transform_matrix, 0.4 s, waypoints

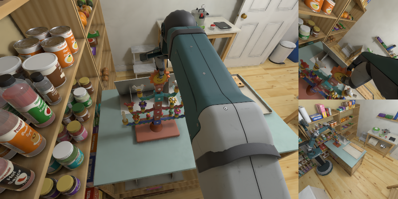R 18 683 438, 5 0 -100, -12 99 0, 5, tips 16 32 124, 16 59 125, 7 45 63. Base. Head 86 49. Camera -55 251 776, 5 66 -75, 100 -7 0
matrix: -0.992 -0.116 0.055 0.018 -0.116 0.993 0.003 0.683 -0.055 -0.003 -0.999 0.438; gripper: 0.005; thumb: 0.016 0.032 0.124; index: 0.016 0.059 0.125; middle: 0.007 0.045 0.063
base: 0.000 0.000 0.000
head: 1.499 0.850

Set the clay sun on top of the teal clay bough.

matrix: -0.992 -0.114 0.057 0.020 -0.114 0.993 0.004 0.686 -0.057 -0.003 -0.998 0.428; gripper: 0.000; thumb: 0.016 0.038 0.122; index: 0.017 0.053 0.123; middle: 0.007 0.044 0.064
